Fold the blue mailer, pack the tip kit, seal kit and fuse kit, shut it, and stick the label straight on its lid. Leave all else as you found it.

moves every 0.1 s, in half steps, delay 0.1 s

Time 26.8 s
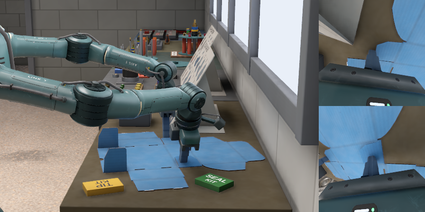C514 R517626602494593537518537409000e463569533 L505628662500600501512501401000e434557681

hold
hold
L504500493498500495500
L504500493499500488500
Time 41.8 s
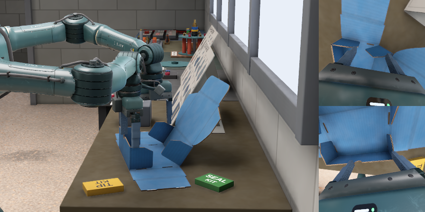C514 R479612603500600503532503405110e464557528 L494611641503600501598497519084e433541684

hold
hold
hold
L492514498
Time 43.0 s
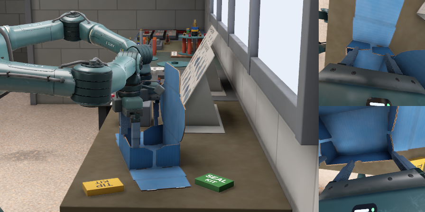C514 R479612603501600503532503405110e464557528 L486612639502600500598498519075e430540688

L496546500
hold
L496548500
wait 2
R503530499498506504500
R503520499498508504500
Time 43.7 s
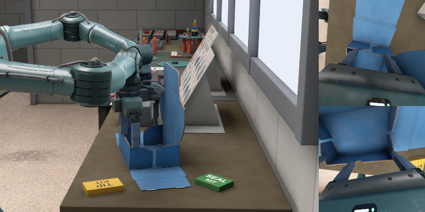C514 R479611603501600503532503405110e464557528 L486612639501600500598499519074e431541688

R504504500497512501500
R505486498497516501494
R508474488497516501500
R512470475497512501486
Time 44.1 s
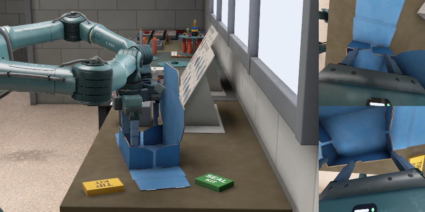C514 R480608602501600501525501403104e464556528 L486612639501600500598499519074e430540688

R520480454499508502500
R526492439499504502483
R530500430
R532504427500500500481
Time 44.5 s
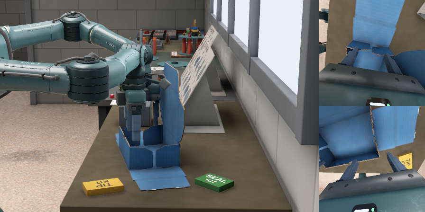C514 R484605590500600500521500402078e463554518 L486612639501600500598499519074e430540688

R532504422
R532504422500500500482
R531506428
R534510436499500502482
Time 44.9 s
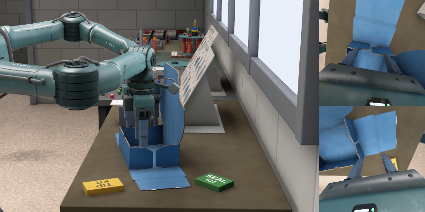C514 R490605574501600501521501402051e458554505 L486612639501600500598499519074e430540688

R535512444
R537514449500500500481
R539514452
R537514456500500500481
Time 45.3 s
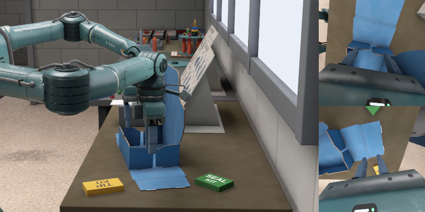C514 R497607563500600501522501402023e456555499 L486612639501600500598499519074e430540688

R539516457
R538520459497500501486
R533532461497496501500
R529546465500492500500
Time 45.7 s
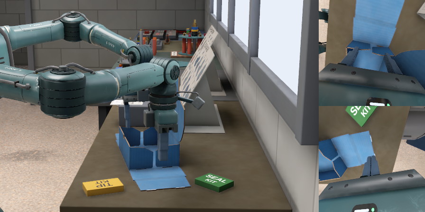C514 R504611554500600500522500403000e454556497 L486612639501600500598499519074e430540688

R520564474500492500500
R513572487500492500500
R506566496
R504554502
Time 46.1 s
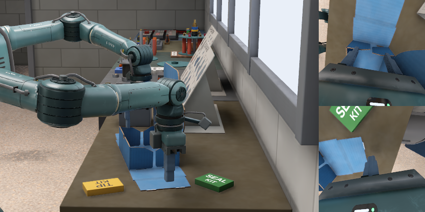C514 R506624550500600501528500404000e453561497 L486612639501600500598499519074e430540688

R503536504
R504522504
R504512502
hold
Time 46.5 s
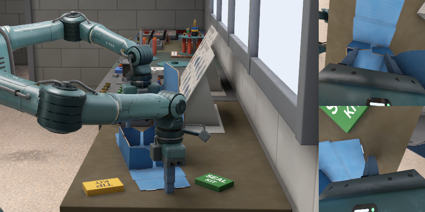C514 R506628550500600500528500404000e453563498 L486612639501600500598499519074e430540688

hold
R501506503
R500504504
R497504510
R497502514
R497502514
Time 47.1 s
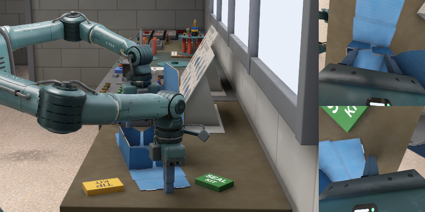C514 R506628551501600500528500404000e454563498 L486612639501600500598499519074e430540688

R500502513
R501504512
R502504510
hold
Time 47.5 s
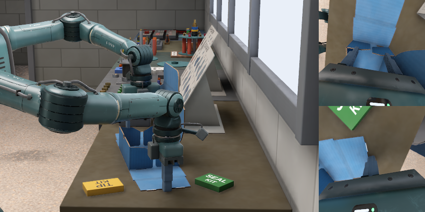C514 R505628553501600500527500404000e454563499 L486612639501600500598499519074e430540688

hold
R503502508502500496500
R502502510504500488500
R502498510507502481500
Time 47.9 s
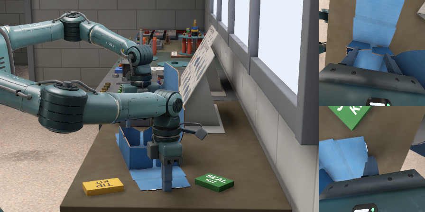C514 R505628553503600500527499404000e454563498 L486612639501600500598499519074e430540688

R501496512513504478500e479492465
R501492512521506481500
R499488515528506485500
R498484517534506495500
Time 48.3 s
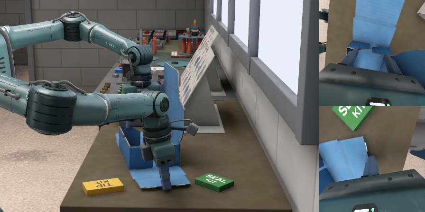C514 R505626553519598511523507403000e448562489 L486612639501600500598499519074e430540688

R498480521537504503500
R497474528535502506500
R497472532531500509500
R495474542527498509500
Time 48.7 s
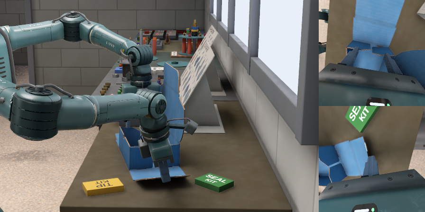C514 R504620556517593532519529406000e444562484 L486612639501600501598499519074e430540688

R493482550522498509500
R492494552521498508500
R495504547520500505500
R497518537518500504500
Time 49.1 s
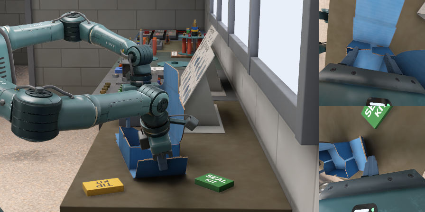C514 R502617564512589545519542411000e444563485 L486612639501600500598499519074e430540688

R499528529513500504500
R500536522
R500540509500500500500
R501528503
